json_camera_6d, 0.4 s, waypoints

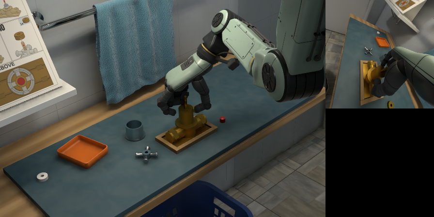R 61 14 1347, 6 85 52, -99 12 -8, 30, tips 22 22 129, 22 90 131, 8 53 88, -13 49 79. Camera 814, -6 -85 -53
{"arm": {"position": [0.061, 0.014, 1.347], "rotation": [0.131, 0.513, -0.848, -0.990, 0.120, -0.081], "gripper": 0.030, "thumb": [0.022, 0.022, 0.129], "index": [0.022, 0.090, 0.131], "middle": [0.008, 0.053, 0.088], "ring": [-0.013, 0.049, 0.079]}}

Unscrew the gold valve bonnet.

{"arm": {"position": [0.065, 0.013, 1.347], "rotation": [-0.436, 0.501, -0.748, -0.898, -0.189, 0.397], "gripper": 0.029, "thumb": [0.022, 0.022, 0.129], "index": [0.022, 0.090, 0.131], "middle": [0.008, 0.052, 0.090], "ring": [-0.013, 0.049, 0.079]}}
